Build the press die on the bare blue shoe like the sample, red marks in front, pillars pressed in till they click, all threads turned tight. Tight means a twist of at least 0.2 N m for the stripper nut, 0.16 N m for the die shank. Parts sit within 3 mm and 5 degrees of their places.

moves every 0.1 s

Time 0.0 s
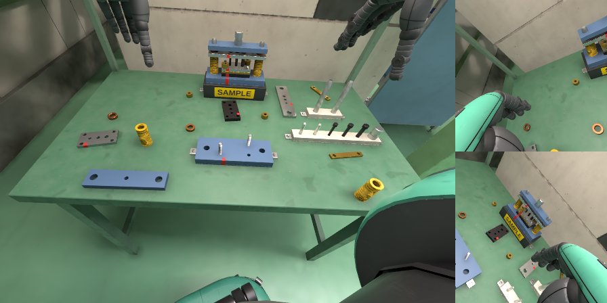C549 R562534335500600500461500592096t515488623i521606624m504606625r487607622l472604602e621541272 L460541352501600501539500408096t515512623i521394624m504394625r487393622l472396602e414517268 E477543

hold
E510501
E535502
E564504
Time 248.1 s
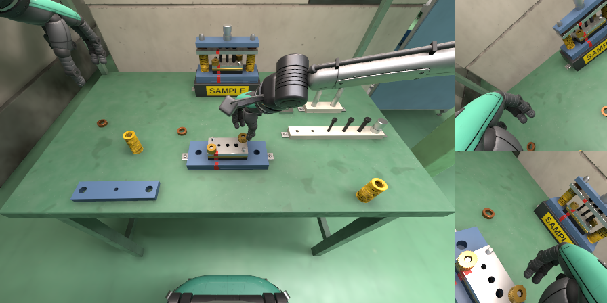C552 R510592339501600499451501587036t515521624i523572625m506572625r490540566l478539560e596515286 L428550345500600500500500400071t515496624i524411625m506411625r490460566l479461559e378531258 E500544

R501500501500464500500
R501500501500465500500
R501502500499466500500
R500499501500465501500
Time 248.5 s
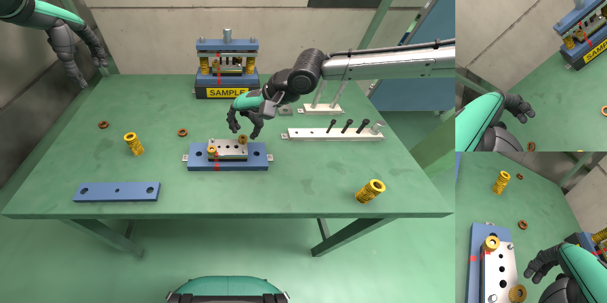C551 R510593340501600500414501552036t515521624i523572625m506572625r490540566l478539560e599518285 L428552346500600500500500400071t515496624i524411625m506411625r490460566l479461559e378531258 E500544

R501500501500465501500
R501500500500464500500
R500500499500465500500
R500500499500468500500
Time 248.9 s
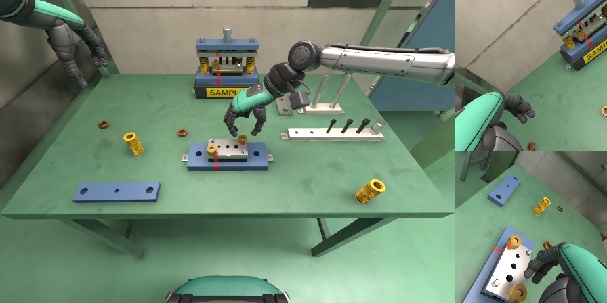C551 R510593340500600500400500503036t515521624i523572625m506572625r490540566l478539560e598529287 L428551346500600500500500400071t515496624i524411625m506411625r490460566l479461559e378531258 E500544

R500500500500476500500
R500500500500484500500
R500500500500491500500
hold
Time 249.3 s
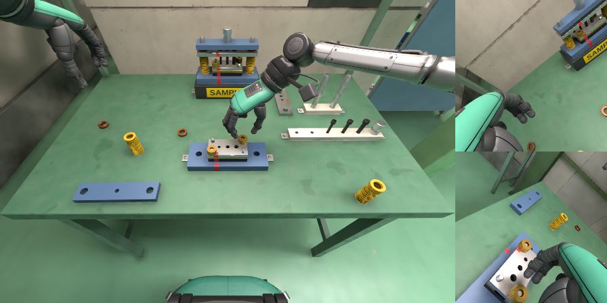C551 R510593340500600500402500483036t515521624i523572625m506572625r490540566l478539560e593533290 L428551346500600500500500400071t515496624i524411625m506411625r490460566l479461559e378531258 E500544

hold
R499505500t500502500i500498500m500498500e500498501
R498510500501501500500t500504500
R499514500t501513498i500493499m500494499r500500498l501501498
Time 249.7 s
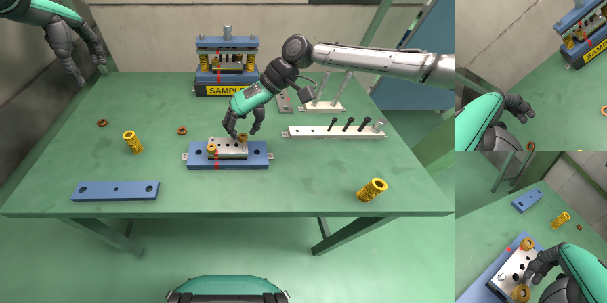C552 R510595339500600500402500483031t515524624i523570625m506571625r490540566l478539560e593531290 L428550345500600500500500400071t515496624i524411625m506411625r490460566l479461559e378531258 E500544

R500512500t500503500i500498500m500499500r500501500l501500500
R500509499t500497500i500501500r500500501
Rt500493501r500500501l500500501
R500500500
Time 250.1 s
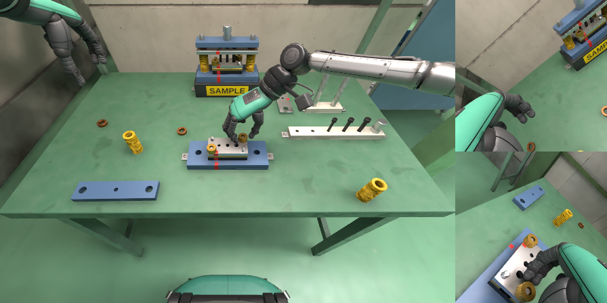C552 R510598339500600500401500483030t515524624i523570625m506570625r490540566l479539560e593533290 L428550345500600500500500400071t515496624i524411625m506411625r490460566l479461559e378531258 E500544

Rt500499500
Rt500503500i500498500m500498500
Rt500505500i500495500m500496500
R500500500500502500500m500496500
R500500500500505500500t500504500i500495500m500496500
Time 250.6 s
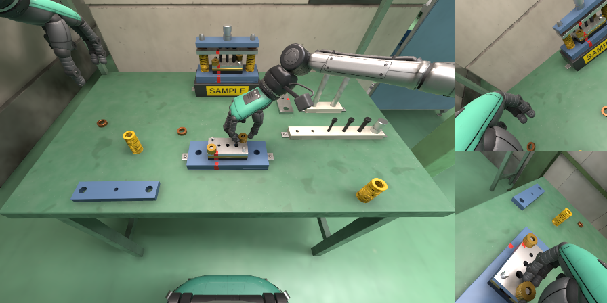C552 R510598339500600500401500485024t515527624i523566625m506566625r490540566l479539560e593533290 L428550345500600500500500400071t515496624i524411625m506411625r490460566l479461559e378531258 E500544

R500499500500511500500t500504500i500495500m500496500
R500499500500524500500t500501500i500498500m500496500e512487492
R500499500500537500500t500502500m500499500
R500499499501538500500t501511497i499495498m500497498r500500498l500500498e508466491
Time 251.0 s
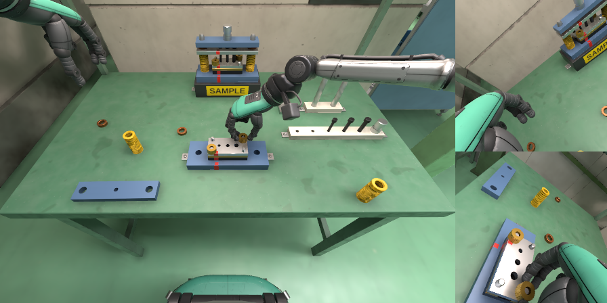C552 R510598339501600500402501518021t515528625i524565626m506564625r490540566l479539560e597528287 L428550345500600500500500400071t515496624i524411625m506411625r490460566l479461559e378531258 E500544

R499499499501533501500t502518494i499490497m500493497r500500497
R499499500500531501500t503521493i498489496m500491496r500500497l501500497
R498499499499531501500t505521493i498488496m500491496r500500497e498487498
R498499499500531500500r500500497l501501498e500501500
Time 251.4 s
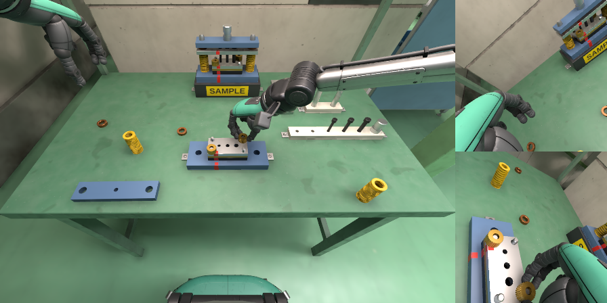C552 R510598339500600500420500560017t510531624i524562625m506563624r490540563l479539557e597517285 L428550345500600500500500400071t515496624i524411625m506411625r490460566l479461559e378531258 E500544

R499498500500531500500t509521494i498490497r500500497l500500498
R499498501500528500500t511521493r500500497l500500498
R499498501501522500500
R499498501501518500500t512521493m499489496r500501497l500501498
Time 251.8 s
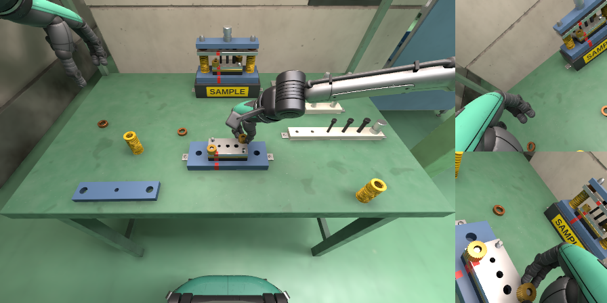C551 R510599339501600500449500586017t509530624i524561625m507564625r490540559l479540554e596519287 L428551345500600500500500400071t515496624i524411625m506411625r490460566l479461559e378531259 E500544

R500500500499493500500
hold
R499500499t512522493i498490497m499492497r499501499l500501498
hold
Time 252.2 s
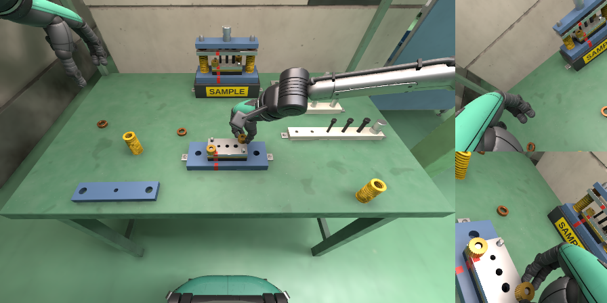C552 R510599339501600500443500582017t513530624i524563625m506562624r490541557l478541552e597519286 L428551345499600500500500400071t515496624i524411625m506411625r490460566l479461559e378531258 E500544

hold
R499499500500500500500i498489496r500501499
hold
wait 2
R498500499500498500500t506514496i499493498m500497499
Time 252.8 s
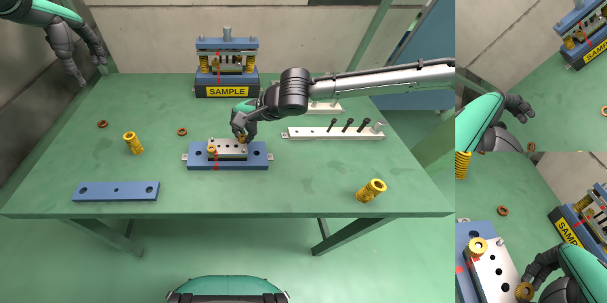C552 R510599340501600500443500582017t514530624i524563625m505561624r490542556l478541551e597519286 L428551345500600500500500400071t515496624i524411625m506411625r490460566l479461559e378531258 E500544

R497500498500495500500t501502500i500499500m500499500
R497500498499493500500t500499500i500501500m500501500
R497500498499493500500t500499500i500502500m500501500
R497500498500493500500t501499500i500502500m500502500
